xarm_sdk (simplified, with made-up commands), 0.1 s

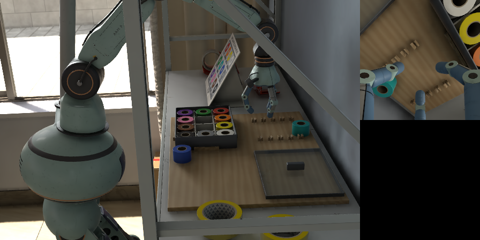R 524 -108 101, -1 0 -100, -20 98 0, 60, tips 0 -38 146, 33 19 146, -33 19 147. Base. Camera -1 -1599 736, 15 91 -39, 98 -19 -5
arm.set_servo_cartesian([524.5, -108.1, 100.6, 179.9, -0.5, -168.6])
arm.set_gripper_position(359)
arm.move_thumb(0.0, -38.0, 146.3)
arm.move_index(32.6, 18.8, 146.2)
arm.move_middle(-33.0, 19.5, 146.6)
base.move(0.0, 0.0, 0.0)

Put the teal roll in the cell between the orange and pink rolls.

arm.set_servo_cartesian([578.8, -120.6, 99.6, 180.3, 0.1, -172.1])
arm.set_gripper_position(360)
arm.move_thumb(0.0, -37.3, 146.3)
arm.move_index(32.8, 18.7, 146.2)
arm.move_middle(-32.5, 18.8, 146.5)
base.move(-0.2, -0.2, 0.0)
